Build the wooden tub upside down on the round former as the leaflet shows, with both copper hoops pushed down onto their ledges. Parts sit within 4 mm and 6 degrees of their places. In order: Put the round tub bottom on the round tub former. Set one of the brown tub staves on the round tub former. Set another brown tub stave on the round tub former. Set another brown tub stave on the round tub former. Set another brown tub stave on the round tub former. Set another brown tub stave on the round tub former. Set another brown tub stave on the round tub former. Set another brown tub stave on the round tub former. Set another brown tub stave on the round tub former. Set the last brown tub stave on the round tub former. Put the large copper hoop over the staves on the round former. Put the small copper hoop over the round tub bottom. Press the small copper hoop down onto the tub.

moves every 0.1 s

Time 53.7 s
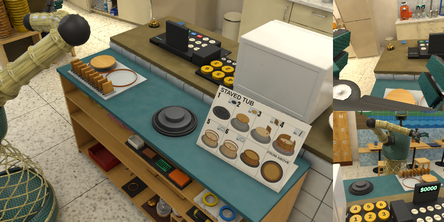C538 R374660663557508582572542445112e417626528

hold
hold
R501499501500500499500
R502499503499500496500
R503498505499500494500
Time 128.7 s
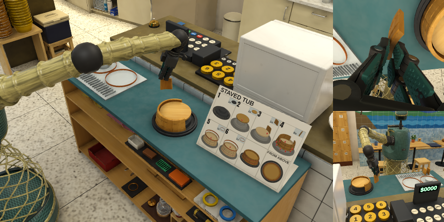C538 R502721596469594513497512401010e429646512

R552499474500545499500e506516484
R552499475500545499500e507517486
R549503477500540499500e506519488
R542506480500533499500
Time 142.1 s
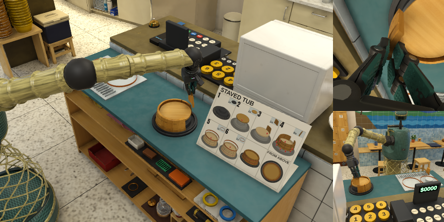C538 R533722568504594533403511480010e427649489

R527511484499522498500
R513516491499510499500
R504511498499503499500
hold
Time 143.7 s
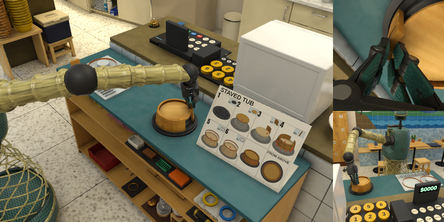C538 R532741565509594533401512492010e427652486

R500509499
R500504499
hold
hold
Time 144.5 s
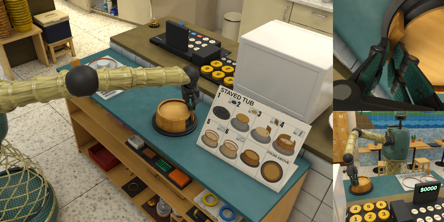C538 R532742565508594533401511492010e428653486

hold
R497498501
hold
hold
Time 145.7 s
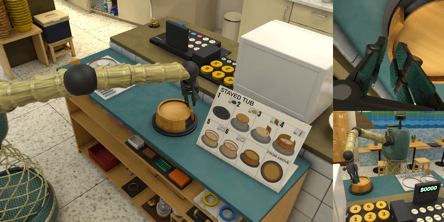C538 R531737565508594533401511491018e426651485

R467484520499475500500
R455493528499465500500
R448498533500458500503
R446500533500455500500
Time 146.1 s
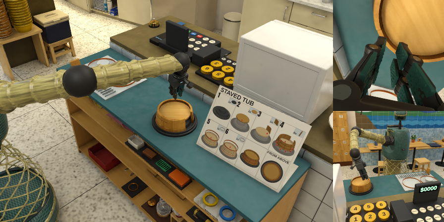C538 R513732576492594533417512445020e426651483

R446501533499454500500
R447501533499454501500
R448501532499455501500e505498525
R449501532500455501500
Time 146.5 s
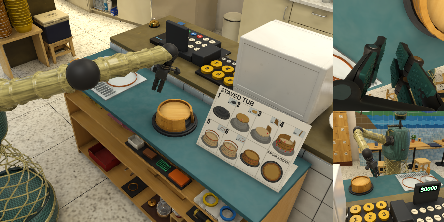C538 R487732592472595517480511403021e428650491

R449501532500454501500
R451502531500454501500
R453502530500455501503
R453502531499456500500
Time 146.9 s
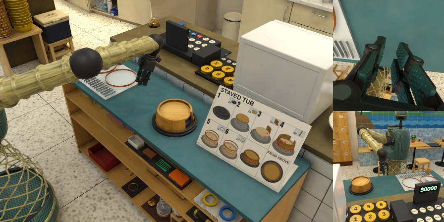C538 R466733606467594495547512413024e429647504

R451499534499456500500
R451498535500455500500
R452499534500455500500
R454500534499456501500
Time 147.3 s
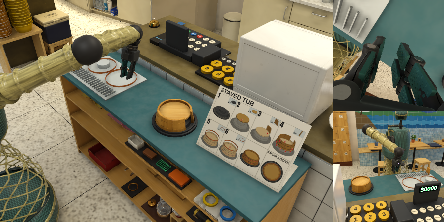C538 R445732621478594475592511463024e427643522

R454500535499456501500
R453499536500456500503
R453498536500456500500
R453499537500456500500
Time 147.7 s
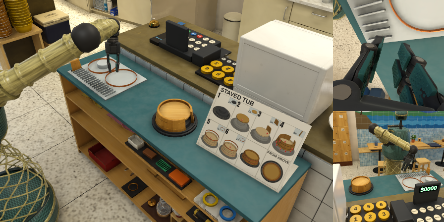C538 R424732637499594466595512530027e423639540

R453500538500455500500
R452500538500455500500
R451499538500456500500
R451499538500456500500
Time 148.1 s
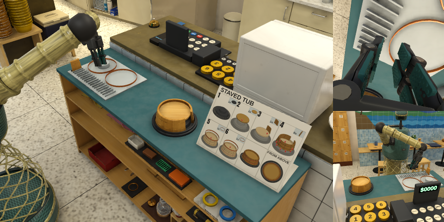C538 R406732652519594471561512579027e416636557

R451500539500456501503
R450500539500456501500
R449500539500456500500
R449499539500456500500
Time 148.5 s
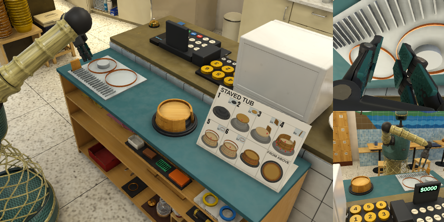C538 R384732669532594489497513599030e409635572

R449500538500456500500
R453503535500460500500
R459507530500466500500
R470514522501477501500
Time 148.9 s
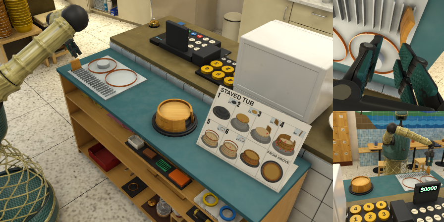C538 R361734685533594510437513577030e403637583

R483519513501488501500
R493514505
R498506501
hold
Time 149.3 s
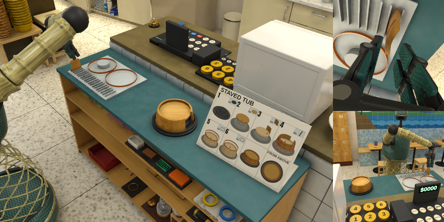C538 R358739688531594513432513573030e402640587

hold
hold
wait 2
R501500500
hold
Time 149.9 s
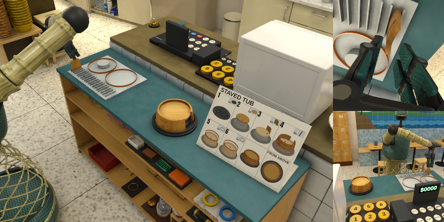C538 R358739688531594513433512573030e402640587

R501500499
hold
R500500500
R500503501500499500494
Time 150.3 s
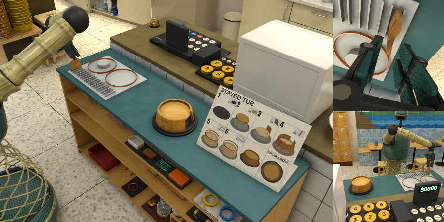C538 R358739687531594513433512573030e402640587

R502509500
R503511500500499500489
R502508501
R501504501500500500482
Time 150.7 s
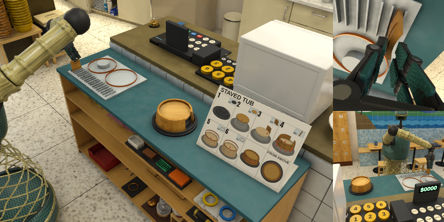C538 R359743688531594513432512572015e403642588

hold
hold
hold
R500495499
R501482499500501500500
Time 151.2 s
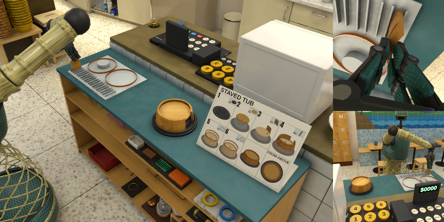C538 R359743688531594513432512572010e403642587

R504470497500506500500
R510465491500516500500
R518465484500527500500
R527467478500535500500
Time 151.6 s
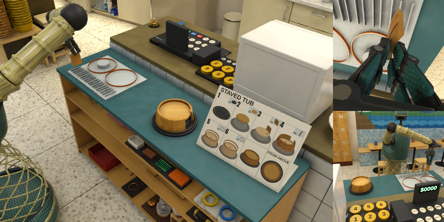C538 R364729684533594506450512586010e402634582

R534473471500541500500
R542484463500546500500
R549493458500549500500
R551498456500550501500
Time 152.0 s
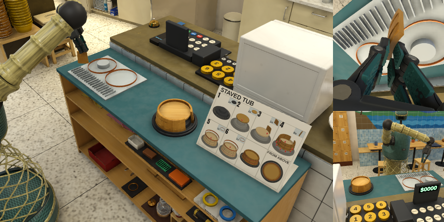C538 R379721671531594487506511599010e406629570

R550500455500550501500
R549500455499550500500
R548500456499549500500
R547500456500549500500
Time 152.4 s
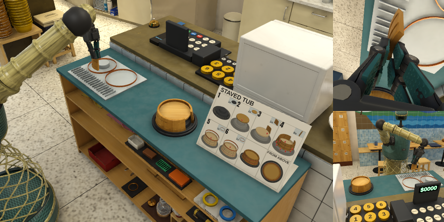C538 R403720649510594469578512561010e414629553

R547500456500549500500
R546500457500549500500
R546500459500548500500
R545499460500548500500
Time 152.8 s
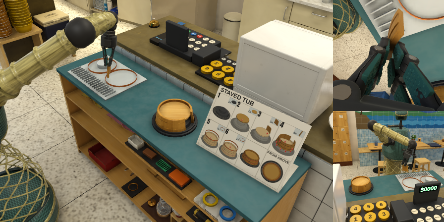C538 R424721630486594470599512491010e421632532

R545499461500548500500
R545499461500548500500
R545500462500548500500
R546500463500548500500
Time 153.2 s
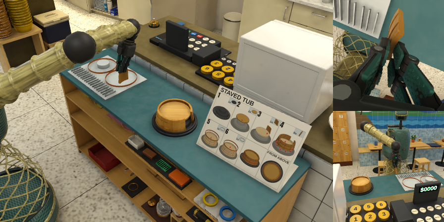C538 R444721613468594488566513426010e424636509

R546499463500548500500
R546499464500548499500
R547499464500548499500
R548499465500548500500
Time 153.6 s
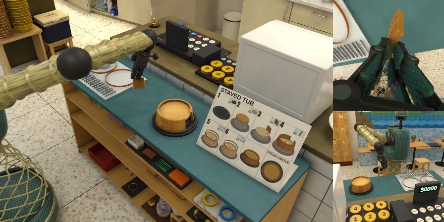C538 R465721597469594512498512401010e423640488

R549499465500548500500
R549499465500548499500
R550498464500548499500
R550498464499548499500
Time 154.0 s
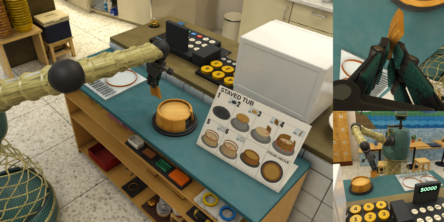C538 R487721581484594531431512428010e419642473

R550498465499547499500
R547498467500544499500
R544498469500542499500
R541497471499539499500
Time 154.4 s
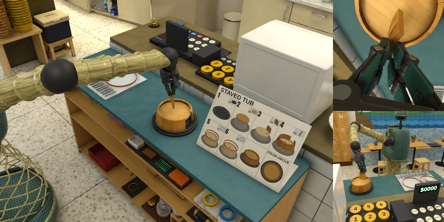C538 R509721565507594534401511488010e415638470

R538496473499535499500
R533497476499531499500
R529497479499528499500
R525498482499524499500
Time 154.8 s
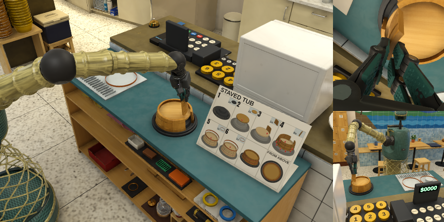C538 R523721554520594527406511532010e414632476

R521501485499520499500
R517506488499516499500
R513510491499511499500
R508512494499505499500
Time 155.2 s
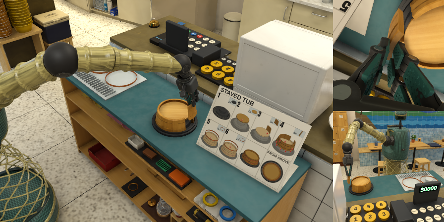C538 R534724547527594519420512559010e415630483

R504511496
R501507498500501500500
hold
hold
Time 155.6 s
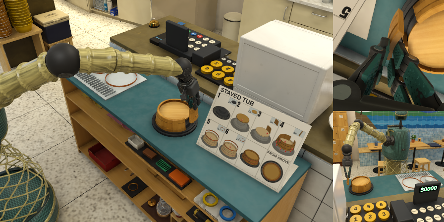C538 R535727546528594518421512560010e417632483

hold
hold
hold
R498498501
hold
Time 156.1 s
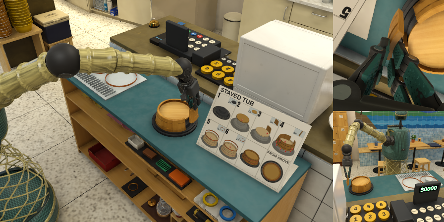C538 R535727546528594518421512560010e417632483

hold
hold
R495508505500499500500
R491517509501498500500
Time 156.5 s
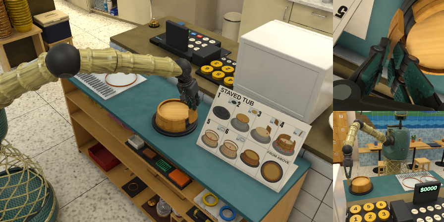C538 R533730547528594518420512559010e417632484

R490523510501498500500
R490523509501498500500
R492520507
R495516504
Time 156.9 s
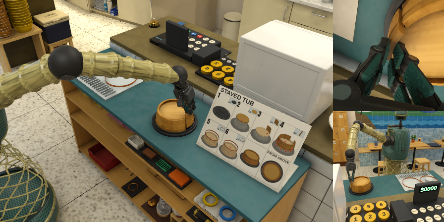C538 R530738551527594520419511558010e418634484

R496512502
R498510501
R499505500
hold
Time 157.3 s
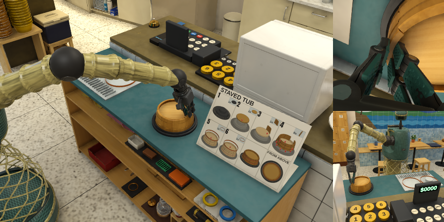C538 R529742551527594520419511558010e419636484

hold
R499499500500500500510
R499499500500500500508
hold
R499499501
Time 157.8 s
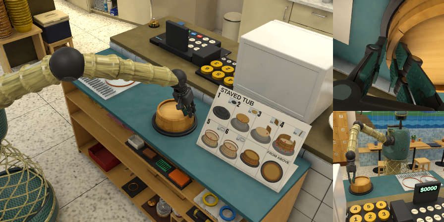C538 R529742551527594520419511558018e419636484

R499497501
R498486502500499500500
R494474506499495499500
R480476518495482496500
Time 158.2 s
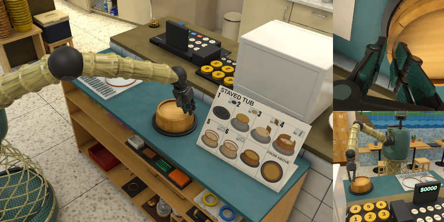C538 R529737552527594521417512555018e418634483

R466486532490468493500
R456494541488458491500
R451498545487453490500e496495497
R449500544487451489500e498498498
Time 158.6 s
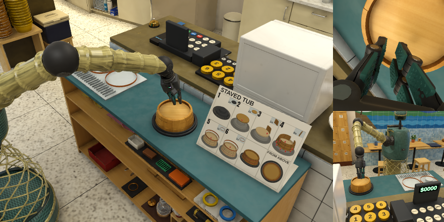C538 R511734568527594521404528496018e414628482

R450501543487450490503
R452502541487451490500
R455504538488451490500
R457505536488451490500
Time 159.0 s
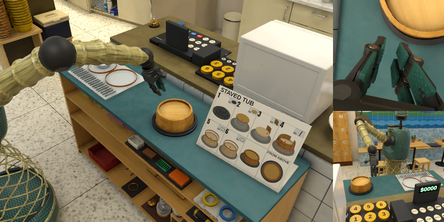C538 R489734587526594522441534426021e414627483

R458505534488451490500
R457502537488451489500
R456500538489451488500
R457500538489451488500
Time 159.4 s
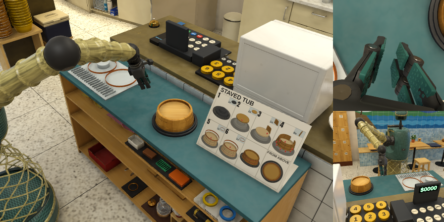C538 R470735603524594524514521403021e415628488

R460500537489451489500
R463502537489451489500
R463502538489451488500
R462499540489450487500
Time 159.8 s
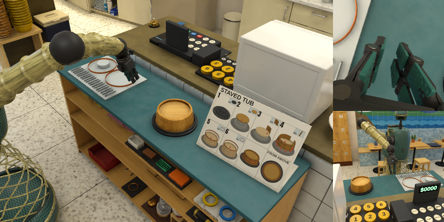C538 R453736619522594525579498439021e418628499

R463498541490450487503
R464499542490451487500e501497535
R465499542490451487500e500497538
R464498544490451487500
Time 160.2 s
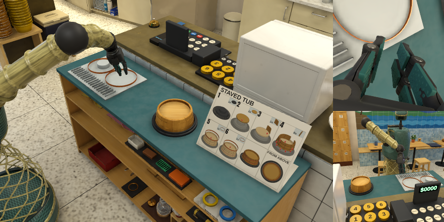C538 R437735638521594527596475513024e418626515

R464497546490451487500
R463498547491451486500
R462498548491451486500
R461497548491451486500
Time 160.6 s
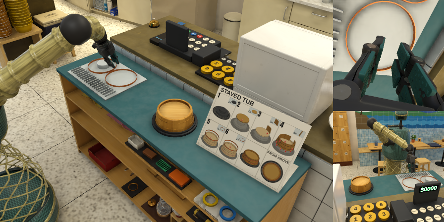C538 R421734658519594528554466577024e417627534

R460497549491451486500
R459498549492451485500
R457498549492451485500
R456498549492451485500
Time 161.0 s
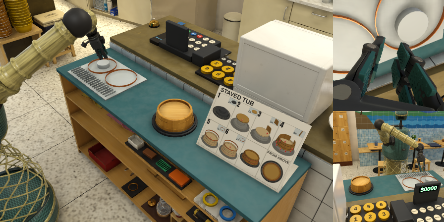C538 R403733680518594530478474594024e413629555

R456500549492451485503
R457509546493455486500
R459519541494461487500e483514546
R467531532496471491500e485516541
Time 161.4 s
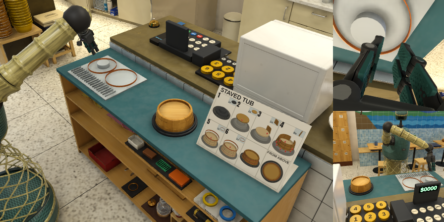C538 R384737700516594531420495559027e406635577

R476537523498482494500
R488536514500491497500
R494530507
R498516502
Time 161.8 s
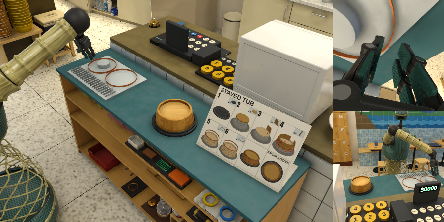C538 R376752708516594532410500544027e403643589

R499504500501500500500
hold
R501500499
hold
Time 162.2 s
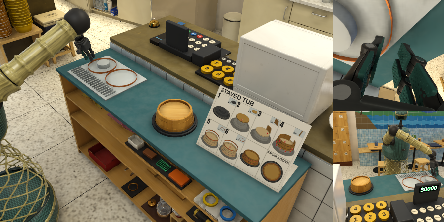C538 R376753708516593532410500544027e403643589

hold
R501500499
R501501499
hold
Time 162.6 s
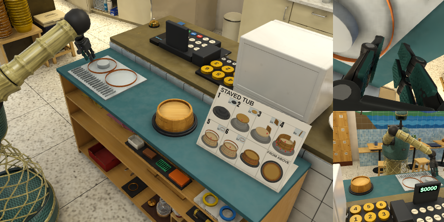C538 R377754708516593532410500544027e403643589

R500500500
hold
hold
R507491497
R515482493500502500500
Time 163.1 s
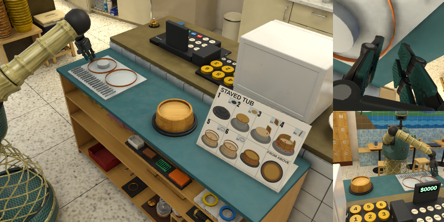C538 R377754707516593532410500544027e404643587

R526479488500508500500
R535484485500516500500
R539492483500523501500
R541497482500527501500
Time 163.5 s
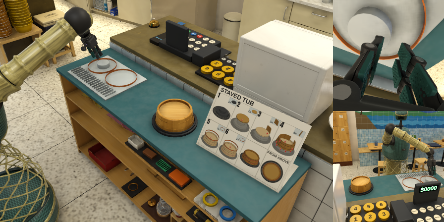C538 R392746701522593528422499563027e406638580

R542499481499528500500
R541499482499528500500
R540499481500528500500
R540501481500527500500e499496498
